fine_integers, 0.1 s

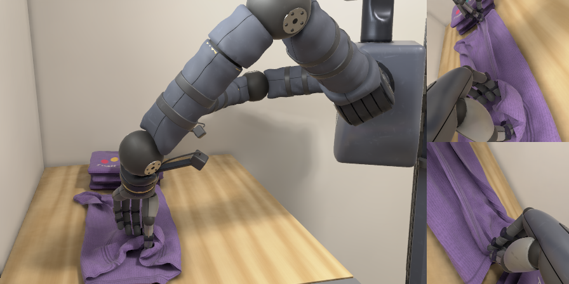R 601 159 838, 24 -1 -97, 53 84 12, 0, tips 13 42 124, 22 50 126, 3 50 125, -13 47 121, -27 49 109. L 446 446 835, 2 -2 -100, -57 82 -3, 47, tips 15 -16 124, 21 -78 125, 4 -77 125, -13 -78 122, -28 -80 110. Base. Camera 39 1234 1226, 31 -92 -23, -95 -32 -2
60052,15933,83830,8209,27822,876,0,1342,4218,12420,2165,5009,12560,269,4992,12515,-1258,4731,12149,-2721,4908,10929,44632,44569,83493,-9406,29819,-371,4690,1524,-1555,12431,2075,-7754,12520,396,-7736,12523,-1276,-7833,12162,-2754,-7985,10958,0,0,0

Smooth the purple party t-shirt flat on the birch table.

60049,15929,83836,8208,27819,872,41,1917,7432,10749,1903,3133,11698,457,4083,12026,-1258,4802,12148,-2713,4904,10930,44142,44293,83472,-9405,29820,-372,4749,1535,-1559,12434,2137,-7819,12513,372,-7737,12487,-1272,-7840,12158,-2745,-7993,10954,0,0,6
